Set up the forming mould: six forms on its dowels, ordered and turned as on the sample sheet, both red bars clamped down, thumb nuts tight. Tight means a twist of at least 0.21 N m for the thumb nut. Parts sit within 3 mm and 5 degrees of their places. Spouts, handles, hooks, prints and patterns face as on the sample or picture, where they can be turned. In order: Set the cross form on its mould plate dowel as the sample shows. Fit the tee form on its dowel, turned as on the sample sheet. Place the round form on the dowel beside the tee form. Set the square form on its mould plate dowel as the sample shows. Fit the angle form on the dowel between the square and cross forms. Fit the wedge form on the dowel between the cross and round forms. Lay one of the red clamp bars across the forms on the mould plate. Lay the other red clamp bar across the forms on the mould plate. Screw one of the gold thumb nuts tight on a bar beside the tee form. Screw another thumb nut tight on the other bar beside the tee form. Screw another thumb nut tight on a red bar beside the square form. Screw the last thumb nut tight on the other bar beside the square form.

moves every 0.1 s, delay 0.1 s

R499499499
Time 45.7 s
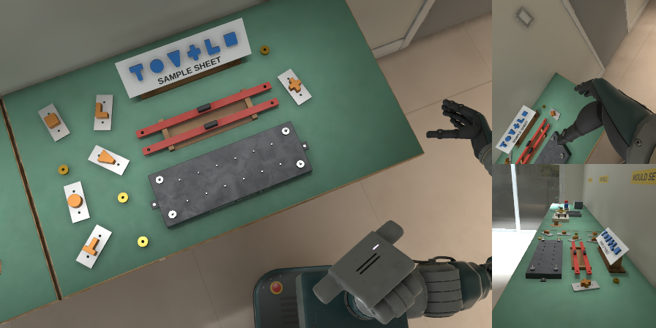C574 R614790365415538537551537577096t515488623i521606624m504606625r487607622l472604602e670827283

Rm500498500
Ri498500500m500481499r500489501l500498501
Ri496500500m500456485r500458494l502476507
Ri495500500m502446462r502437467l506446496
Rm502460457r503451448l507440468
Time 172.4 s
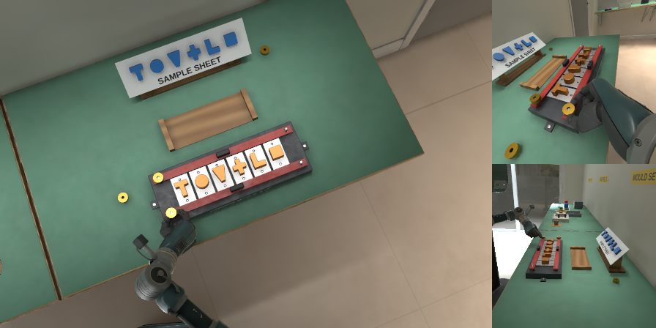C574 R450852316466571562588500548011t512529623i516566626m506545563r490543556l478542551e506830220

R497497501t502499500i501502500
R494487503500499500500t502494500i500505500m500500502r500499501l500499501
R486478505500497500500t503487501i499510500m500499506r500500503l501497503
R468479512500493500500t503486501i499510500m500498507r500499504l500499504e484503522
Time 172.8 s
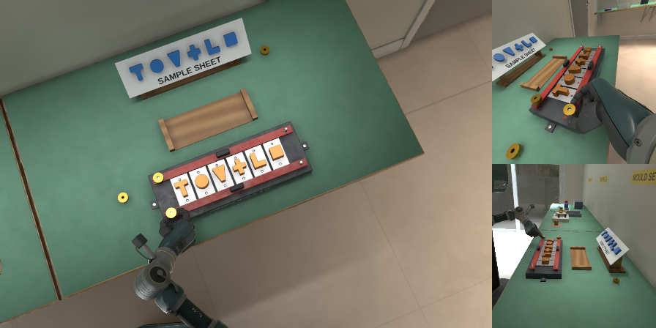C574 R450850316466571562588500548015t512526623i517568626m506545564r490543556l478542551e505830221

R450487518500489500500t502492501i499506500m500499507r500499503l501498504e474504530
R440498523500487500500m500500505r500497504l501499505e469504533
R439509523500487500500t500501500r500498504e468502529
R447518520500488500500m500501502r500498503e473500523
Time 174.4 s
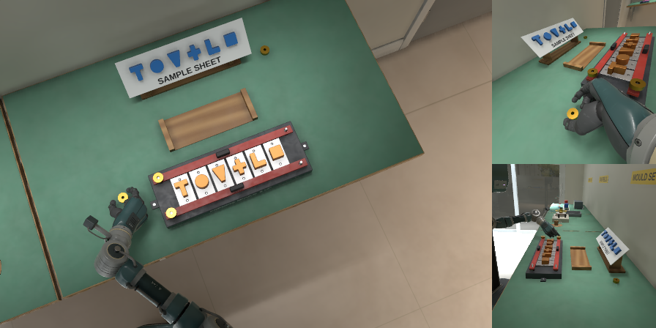C574 R413860329455571554577500564022t515521624i516572626m506544574r490540566l479539560e481833236

R499512499500502500500t500504500i500495500
R500509499t500504500i500494500
R499504499t500504500i500494500
R499502499t500505500i500494500
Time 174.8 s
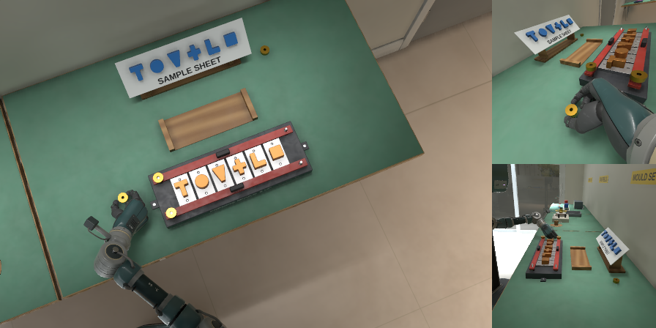C574 R413863330456571555578500563015t515525625i516566626m507544574r490540566l479539560e480833236

Rt499502500i499499500
Rt500504499i500495499r500500499
Rt500509498i501491497m500500497r500500497l500501498
Rt501512497i502487496l501500497
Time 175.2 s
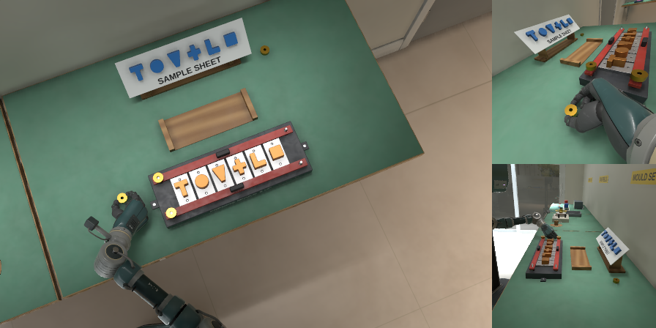C574 R413864329455571555578500563013t515526625i515564626m507544574r490540566l479539560e479833236

Rm500500497r500500497l501501497
Rt500513497i502488497m500500497r500500497l501501497
R500498499m500500497r500500497
R501487499m500500497r500500497l500500498e504498504
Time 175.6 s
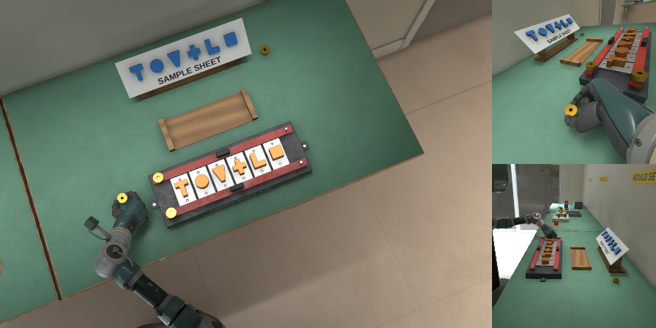C574 R413864330456571555578500563012t515526625i515563626m507544570r490541562l479540555e479833236

R506475500e507498506
R520464503500501500500m500500497r500501497l500500498e516497505
R537462506500502500500e525496504
R550464508500503500500t502513497m500500497r499501498l500501498e534493503
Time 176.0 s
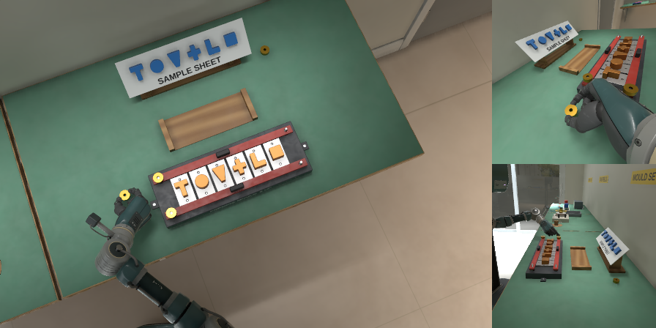C574 R419853331456571555579500562012t515526625i516563626m507544566r490541558l479540553e483832237

R557470509500504500500e538491501
R561476510501504500500m500501498r500501498e540489499
R562480510501504500500e541488497
R563483510500504500500e541486496
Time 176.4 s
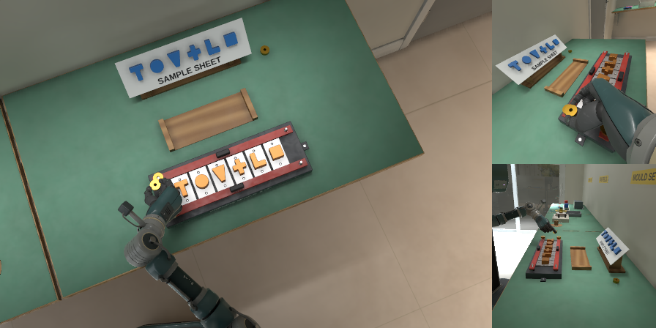C574 R446841336459571558582500557013t515526625i516563626m507545563r490542556l478541552e502828237

R563484510500505500500e540483495
R563487510500505499500e539481494
R564489511501505499500e537480492
R565492511500504500500e536479491
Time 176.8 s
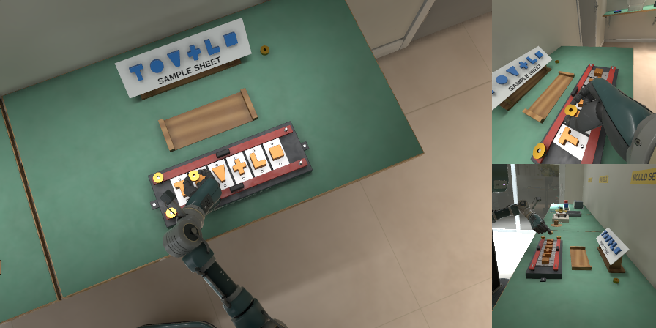C574 R473836341464571561586500552013t515526625i516563626m507545563r490542556l478541552e518820235

R565493510500504500500e534478491
R564494510500505500500e531478491
R564497510500505500500e528478492
R564500511500505500500e525479493
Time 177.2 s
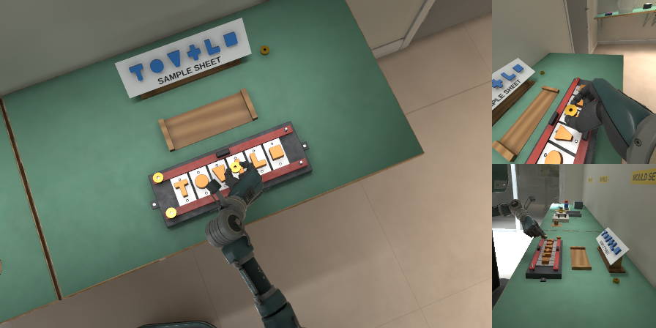C574 R500834346467571562589501546013t515526625i516563626m507545563r490542556l478541552e531811231

R565503511501504499500e521480494
R564507511501504499500e516483495
R561512509500504500500e512486498
R551519508500504500500e505493501
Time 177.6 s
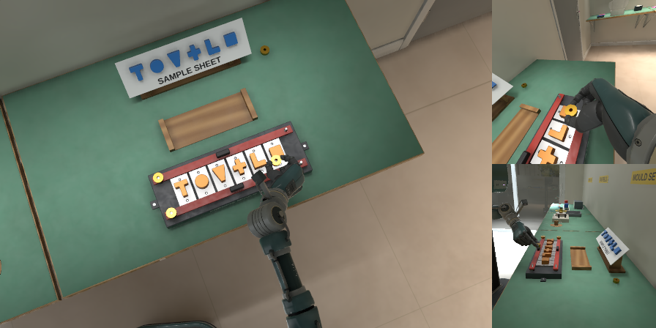C574 R524837351470571564591500542013t515526625i516563626m507545563r490542556l478541551e537805230

R539524506500504500500e500499503
R522525503e495505503
R509521500
R501512499
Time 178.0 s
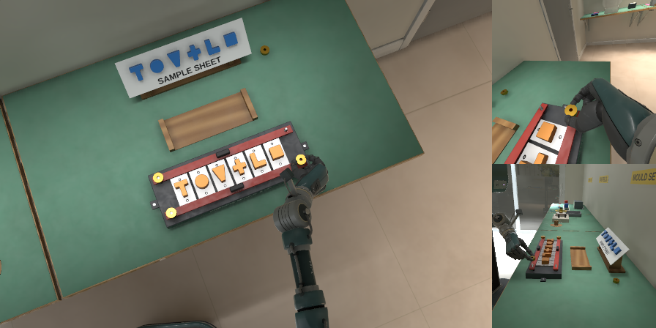C574 R538847354472571565592501539013t515526625i516563626m507545563r490542556l478541551e537805230

hold
R499500499
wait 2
R500499500
R501500501
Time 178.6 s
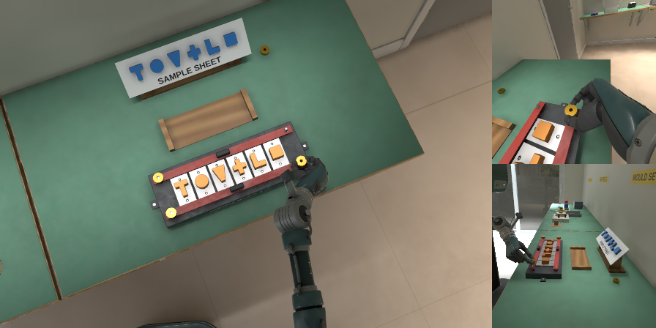C574 R539849354473571565592500538013t515526625i516563626m507545563r490542556l478541551e537806231

R500501500
R499502499
R499503499
R500503499
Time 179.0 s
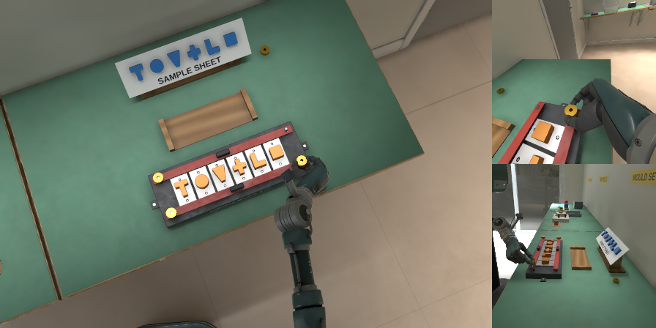C574 R539850354473571565592500538013t515526625i516563626m507545563r490542556l478541551e536806231

R499504499
R499504499
R499504499
R499499499
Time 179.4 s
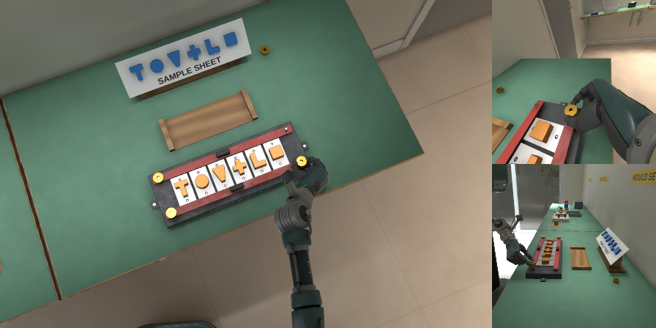C574 R539851354473571565592500538013t516526625i516563626m507545563r490542556l478541551e535807231

hold
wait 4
Rt501509498i501492498
R500498498t500503499i500498499
R502498489t500499500i500501500
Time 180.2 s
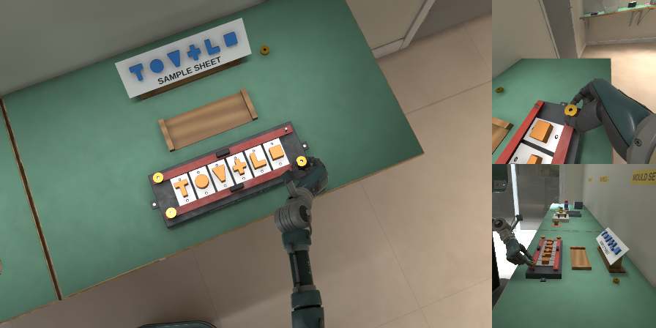C574 R539851354473571565592500538013t516526625i516563626m507545563r490542556l478541551e536807231

R505498481t500499500i500501500
R511498486t500498500i500501500
R514498502t500496500i500506500m500500502r500499502l500499502
R503500527t500497500m500499506r500498506l500499504
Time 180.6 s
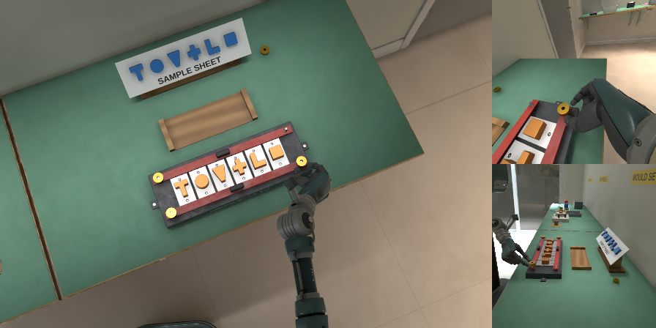C574 R543850350473571565592500538016t516524625i516565626m507545563r490542556l478541552e538805228

R485500540t499500500m500498508r500500505l500499503
R466498527m499499507r500499503l501499505e481512525
R461500502t508513500m499500505r500500502e488512501
R480501469t503505499r500500502l500500504e506504472
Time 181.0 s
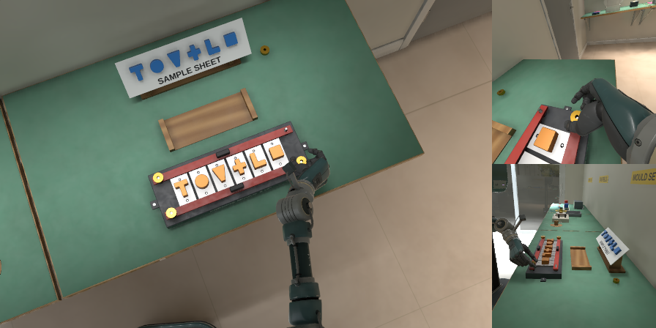C574 R535851360472571565592501539020t514522625i516571626m506543572r490541562l479539557e532809236

R506498454t500498500r500500502l500500502e518492460
R531498471i499499499r500500502e520484476
R540503496i497492498r500500502e513485501
R521504526i498495499e496497529
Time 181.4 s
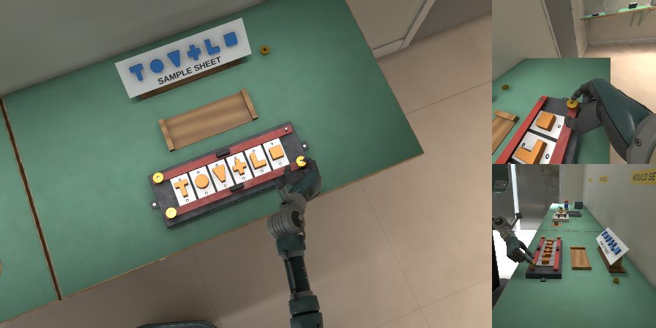C574 R539850349473571565592500539018t515524624i516571626m506544574r491541564l479539560e538805227

R492499543i499499500r500500501e482507542
R466499527i499500500e479513525
R460501504t511512500e485516502
R480501471t504506500e504506473
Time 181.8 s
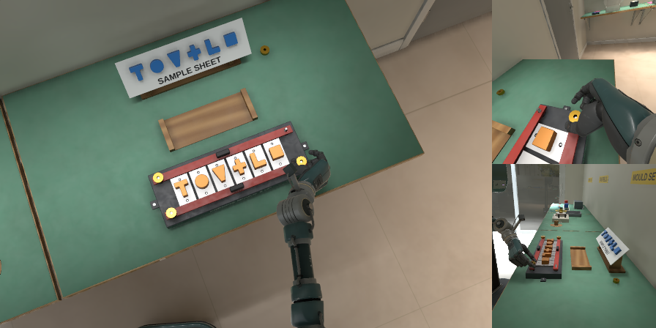C574 R538850360472571565592500539022t512519624i515570625m506544574r491541565l479539560e533807237

R507499454t501501500e518493460
R532498471t499499500e520484476
R543506494e513485501
R526506525e496496529
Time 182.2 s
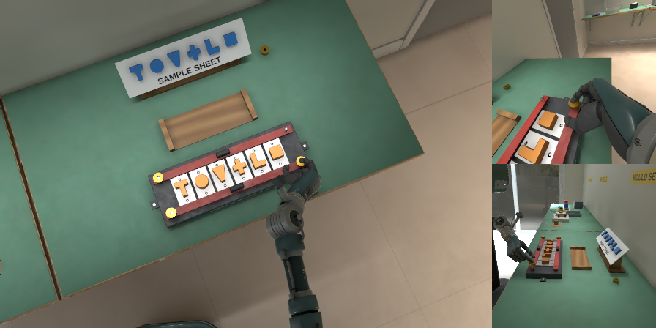C574 R535849350471570566592500540015t516524624i518566625m506544574r491541566l479539560e537806227

R495503542i498504501e481507541
R466498528e479513526
R458500505t512513501
R478501472t505507500
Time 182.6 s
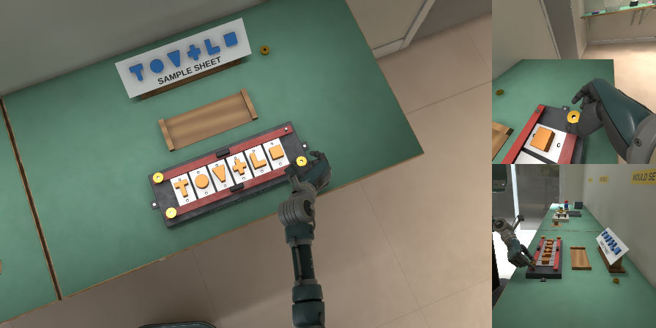C574 R538851359472571565592501539024t512518624i515570626m506544574r491541566l479539560e534807236

R508498455t501502500
R532498470t499499500e522483476
R543505493i497497499e515483501
R525506524i496503500e497496528
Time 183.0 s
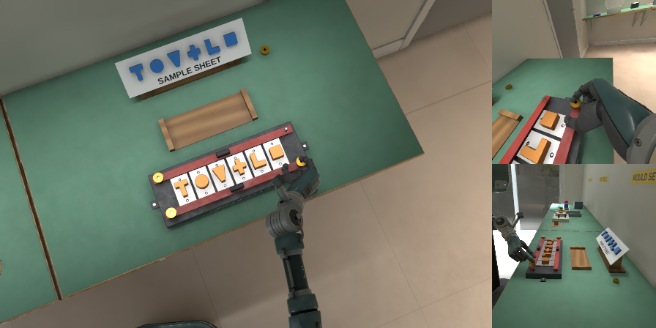C574 R535849351472570566592499540016t516524624i518567625m506544574r491541566l479539560e537806227

R496504542e481508541
R467498528i499502500e479513526
R458500504t512513500i500501500e485515502
R478501472e503506473
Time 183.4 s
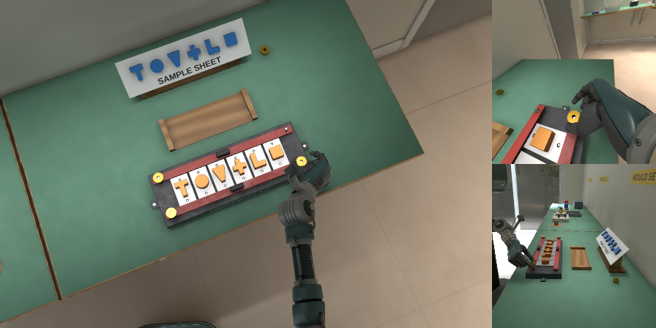C574 R535851360472571565592501539021t513521625i515570625m506544574r491541566l479539560e532808236

R507498455t501502500e519492460
R533498470t499500500e521483476
R544505493t499499500e513485500
R526506524i497503500e495497528
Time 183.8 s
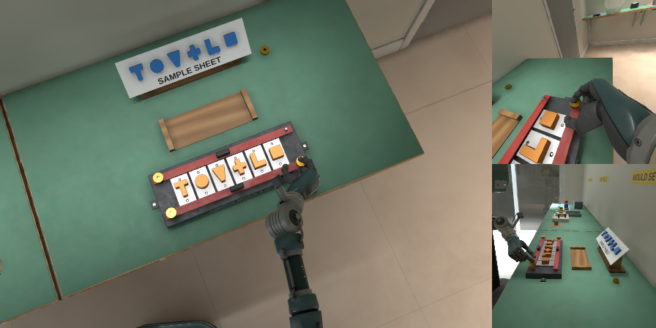C574 R535850351471570566592500540016t516524624i518567625m506544574r491541566l479539560e537806227

R497505540i497510502e481508541
R467498528i499502500e480513526
R459500504t510513500e486515502
R479501472e504505473
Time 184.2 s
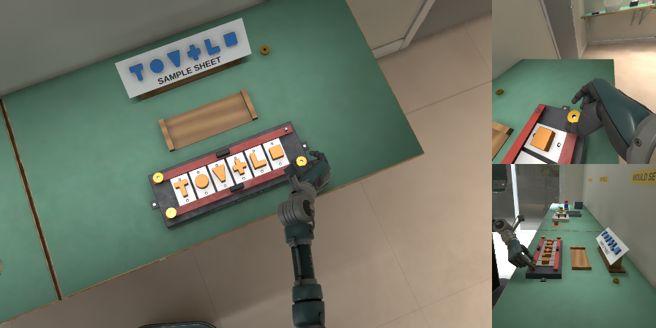C574 R535851360472571565592501539021t514521624i515570625m506544574r491541566l479539560e533808236

R508498455t500501500e519492461
R532498470e521483476
R544505493i497498499e513484501
R526506524e495497529
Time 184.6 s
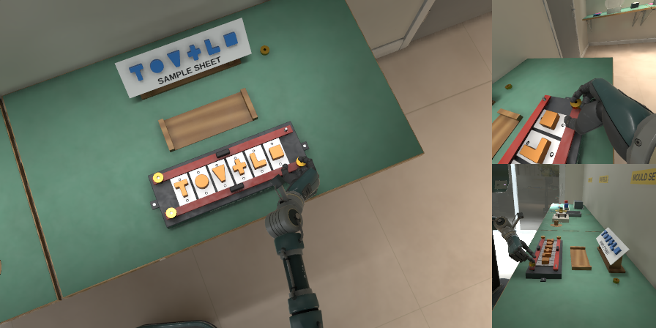C574 R537849350472570566592499540015t515524624i518564624m506544574r491541566l479539560e539804228

R495504542i498504501e481508542
R466498528
R458500505t512512501
R479501472t505507500
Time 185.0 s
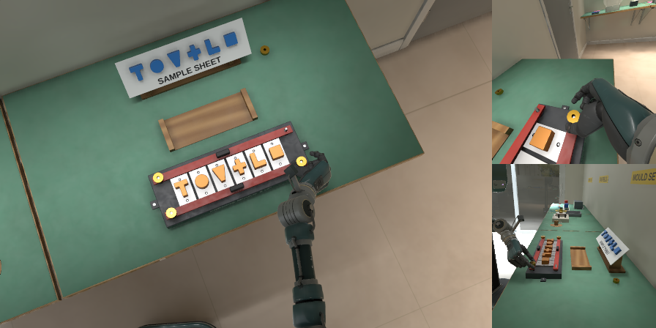C574 R538851359472571565592501539024t512518624i515570625m506544574r491541566l479539560e534806236

R508498455t501502500
R533498470e522482477
R545502493t499499500i497494499e515482501
R523505522i497495499e496496528
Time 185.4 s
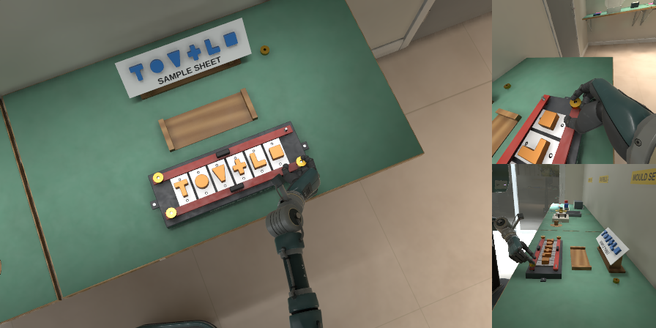C574 R539851350472570565592500539018t516524624i517571626m506544574r491541566l479539560e539804227

R493500543i498499499e480508543
R465499529i499500500e479514526
R459501505t511512500e485516502
R479501472e504506473
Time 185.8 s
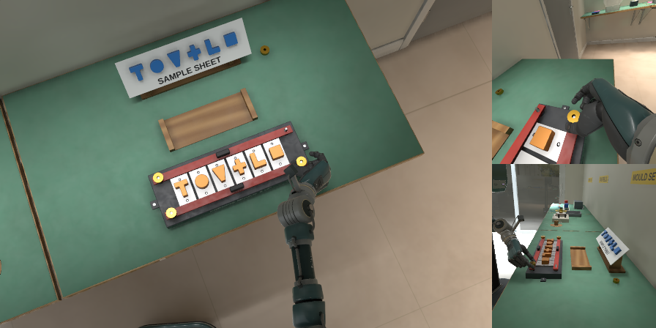C574 R535852360472571565592501539021t514521625i515570625m506544574r491541566l479539560e533808236

R508497455t501501500e519491461
R532498471e521483476
R545502493i496495498e513484501
R523505521i497495498e495498527
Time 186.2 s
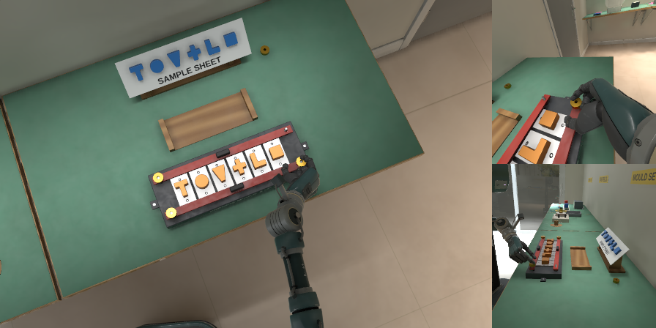C574 R538851351472570566592500539018t515524624i517570626m506544574r491541566l479539560e539804228

R494500542i499500499e481508542
R466499529i499501500
R459500506t511512501i499501501
R479501472
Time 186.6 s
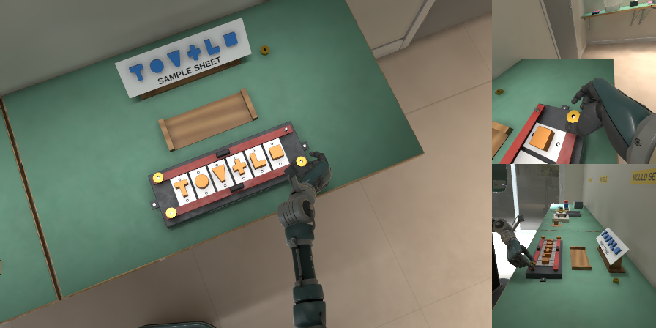C574 R535852360472571565592501539021t514521624i515570625m506544574r491541566l479539560e533808236

R506498454t502501500e519491460
R524498465t500499500e521484472
R530503481t499499500i497494499e514486489
R518504493i498492498
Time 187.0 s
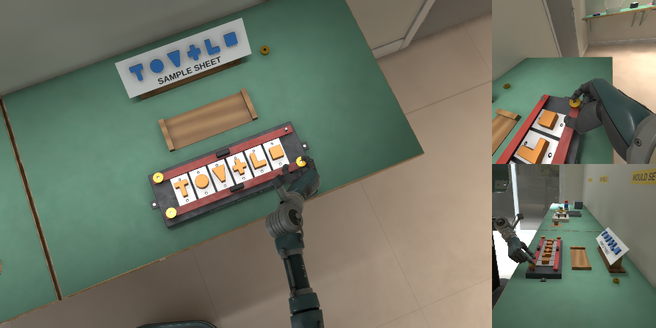C574 R535850350472570566592499540021t516524625i518576627m506544574r491541566l479539560e538805227

Ri498498499
Ri499500500
hold
hold
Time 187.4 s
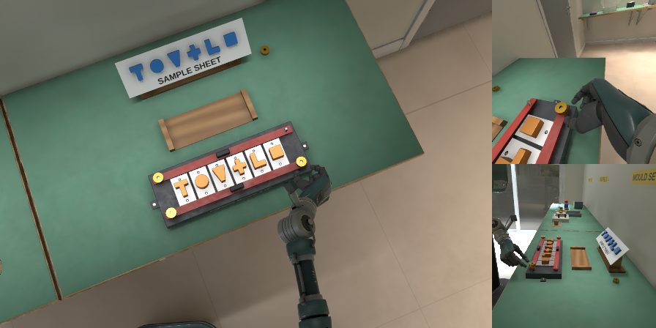C574 R541852348473571565592500538018t515524625i515570625m506544574r491541566l479539560e539803226

hold
hold
hold
hold
R508498504
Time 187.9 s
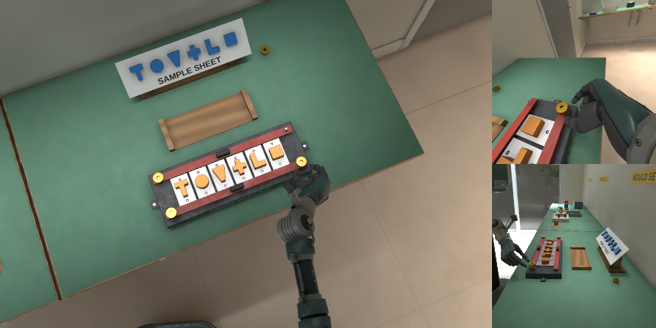C574 R541852348473571565592501538018t515524625i515570626m506544574r491541566l479539560e540803226

R514497511
R504497528
R485499539
R465500526e480515525
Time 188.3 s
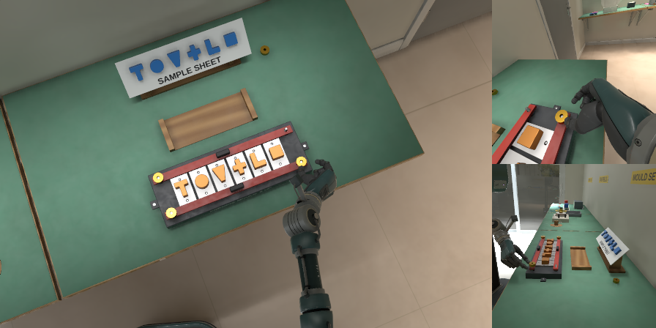C574 R544851353473571565592500538023t510519625i515570626m506544574r491541566l479539560e539803231

R458502503t512513500e487515501
R477502470t504506499e505504472
R506497455t502501500e519491461
R532498471t499499500e521483476
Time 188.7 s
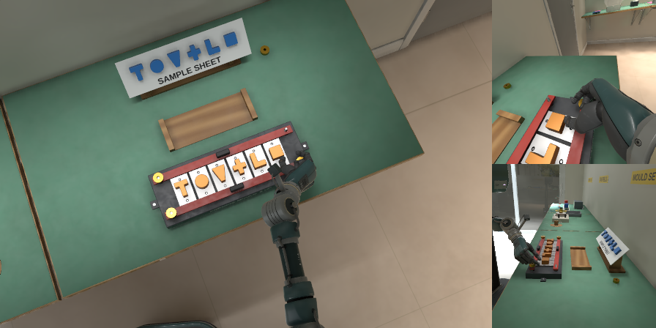C574 R531852356472571565592501539017t516525624i516570626m506544574r491541566l479539560e534808233

R544505495i498500499e512485502
R527505527e495497529
R495502543i498504500e481508541
R465499527
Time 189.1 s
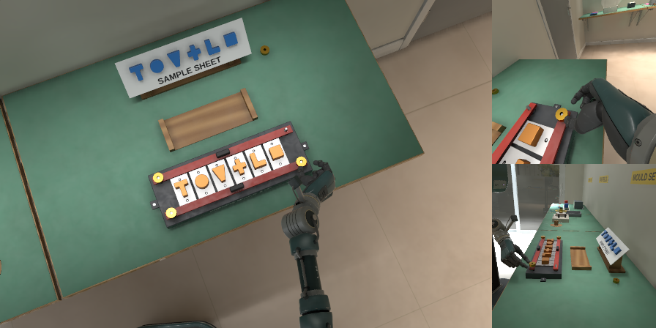C574 R544851354472571565592501538026t506516624i516570625m506544574r491541566l479539560e537804234

R457500503t512513500
R477501470t505507500
R507497455t501502500e519490461
R533498471t499500500e522481477
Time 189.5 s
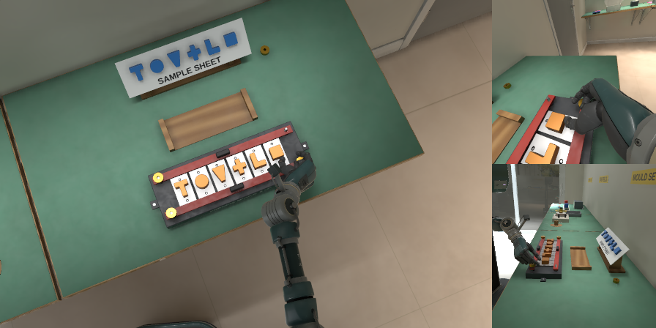C574 R531852356472571565592501539018t516524624i515571625m506544574r491541566l479539560e534808233

R545505495t499499500i497499500e513483502
R527505526i498503501e495497529
R494501543i499503501e481508541
R465498527i499501500
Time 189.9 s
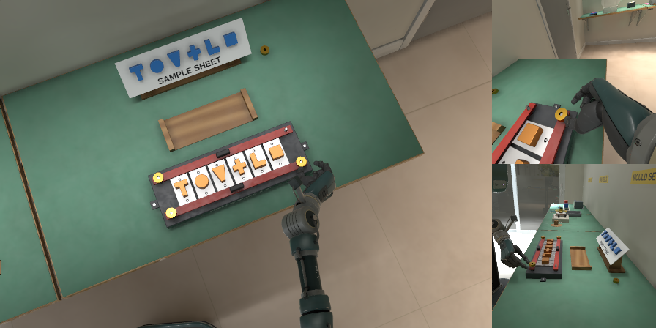C574 R544852353473571565592500538022t511520624i515569625m506544574r491541566l479539560e539803231

R456499505t514512501
R477501472
R506499455t501502500
R533498470t499499500e522481476
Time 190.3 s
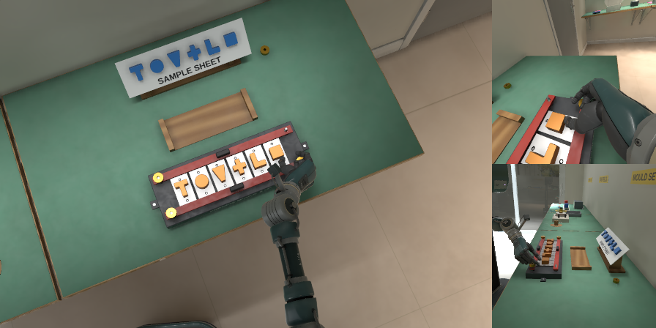C574 R531852356472571565592501539018t516524624i515570625m506544574r491541566l479539560e534807233

R546505494e515482502
R528505526i498504501e496496529
R497501544i499503500e481508542
R476497531
